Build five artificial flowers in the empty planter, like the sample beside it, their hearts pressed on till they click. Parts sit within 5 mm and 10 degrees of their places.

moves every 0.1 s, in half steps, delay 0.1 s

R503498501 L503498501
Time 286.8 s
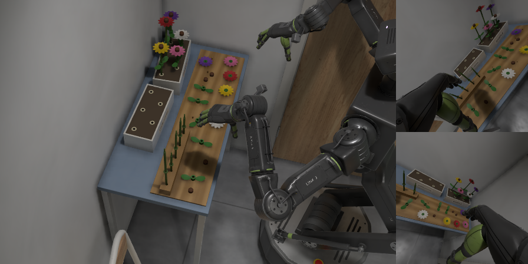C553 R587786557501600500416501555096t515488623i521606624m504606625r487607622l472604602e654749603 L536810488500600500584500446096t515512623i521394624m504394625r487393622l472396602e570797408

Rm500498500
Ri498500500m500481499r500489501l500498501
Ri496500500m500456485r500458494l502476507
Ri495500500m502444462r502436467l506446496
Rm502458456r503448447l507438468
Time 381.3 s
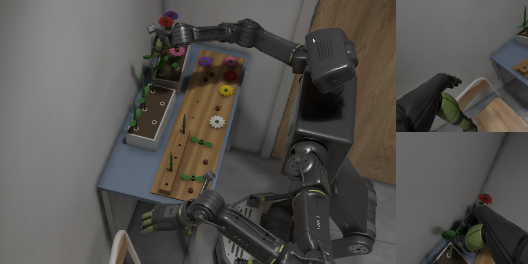C553 R478808575458591496492500600005t516532624i515560625m507544567r490542560l479540555e565789584 L494797391500600500597500474096t515512623i521394624m504394625r487393622l472396602e581764346

R502502503500502500500
hold
hold
R503496501
hold
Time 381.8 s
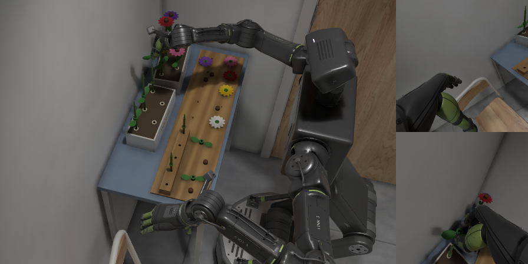C553 R478809576458591497493500600005t516532624i515560625m507544567r490542560l479540555e565790583 L494797391500600500597500474096t515512623i521394624m504394625r487393622l472396602e581764346

hold
hold
R501502487499500503500
R499506472
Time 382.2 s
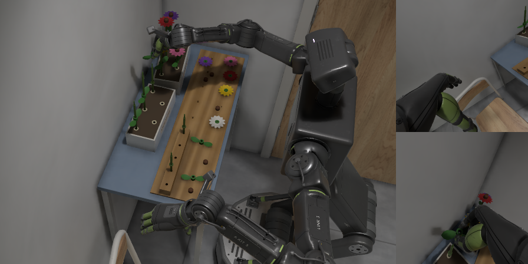C553 R478809575458591497493500600005t516532624i515560625m507544567r490542560l479540555e565790583 L494797391500600500597500474096t515512623i521394624m504394625r487393622l472396602e581764346

R500512469499500503500
R500514474e496504493
R502518485
R502520496
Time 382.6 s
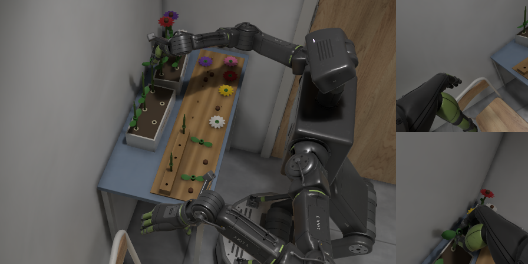C553 R477812569457590497493500600005t516532624i515560625m507544567r490542560l479540555e564791581 L494797390500600500597500474096t515512623i521394624m504394625r487393622l472396602e581764346

R504522502
R502522503
R501516502
R503510501
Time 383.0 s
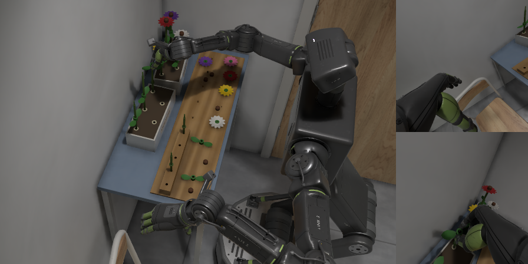C553 R477817569457590497493500600005t516532624i515560625m507544567r490542560l479540555e564793581 L494797391500600500597500474096t515512623i521394624m504394625r487393622l472396602e581764346

R503504501
hold
hold
R503514501498496501500
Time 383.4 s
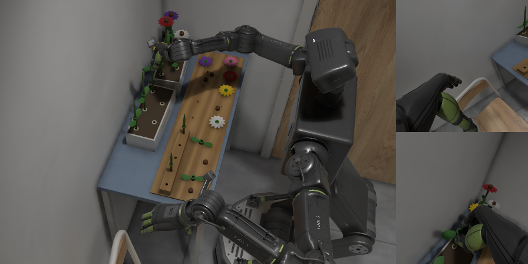C553 R477818569457590497493500600005t516532624i515560625m507544567r490542560l479540555e564794581 L494797391500600500597500474096t515512623i521394624m504394625r487393622l472396602e581764346

R503532501498494501500
R502544503500492500500
R502548503500490500500
R501550502501490502500
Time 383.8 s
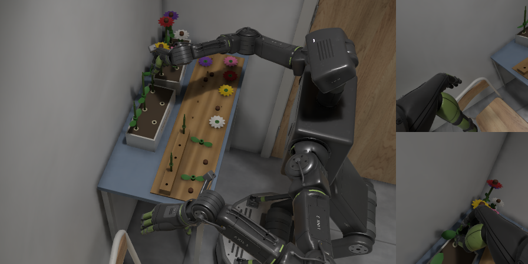C553 R477827569457590494487501599005t516532624i515560625m507544567r490542560l479540555e567799582 L494797391500600500597500474096t515512623i521394624m504394625r487393622l472396602e581764346

R503550501500490500500
R503542501500492500500e510512505
R502530503500494500500
R501518502
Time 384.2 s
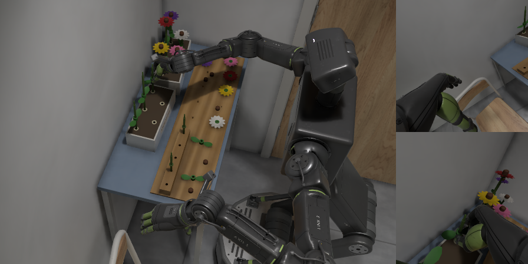C553 R477836569457590492481500598005t516532624i515560625m507544567r490542560l479540555e570802584 L494797391500600500597500474096t515512623i521394624m504394625r487393622l472396602e581764346

R501510502t500503499i501497499m500500501
Rt500501500i500499500
Rt500499500i500501500m500500499
R503498501t500497500i499503500m500500499
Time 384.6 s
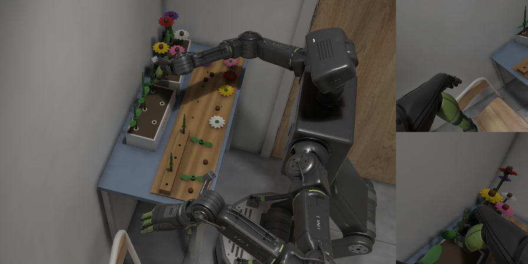C553 R477838569457590491481500598006t516531624i516561626m507544568r490542560l479540555e570803583 L494797391500600500597500474096t515512623i521394624m504394625r487393622l472396602e581764346

Rt500495500i499505500
Rt500494500i500507500m500500502r500500502l500500502
Rt500496500m499501504r500498503l500500503
Ri500503500r500498503
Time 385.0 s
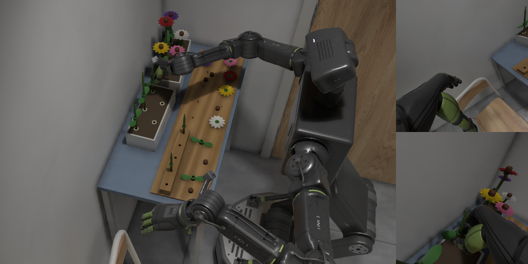C553 R477838569457590491481500598014t515526624i515567626m507544568r490542561l479540556e570803583 L494797391500600500597500474096t515512623i521394624m504394625r487393622l472396602e581764346

Rm499501503r500499503
Rm500500502l500500502
Rm500500502r500500502
Rm500500502
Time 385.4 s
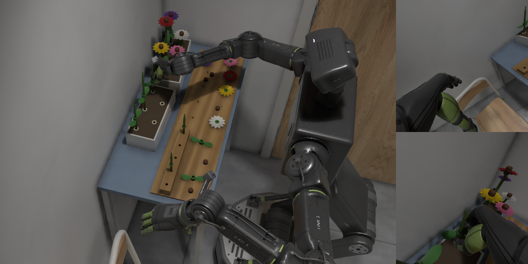C553 R477838569457590491481500598017t515525624i515569626m506544571r490540565l479540559e570803583 L494797391500600500597500474096t515512623i521394624m504394625r487393622l472396602e581764346

Rr500500501l500499501
Rm500500502
hold
R504494502m500499501
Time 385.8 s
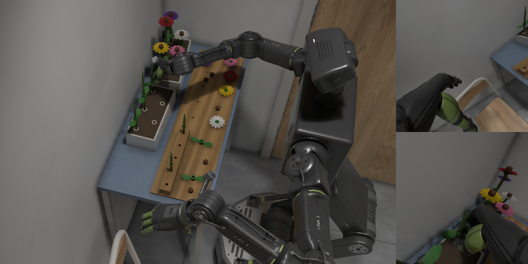C553 R477838569457590491481500598017t515525624i515569626m506544573r490540566l478539560e570803583 L494797391500600500597500474096t515512623i521394624m504394625r487393622l472396602e581764346

R511480502
R521464503t500504500i500496500
R532454501t500509498i501489497m500500499r500500499l501500499
R542456495500498500500t500503500i500497500m500500501r499500500l501500500
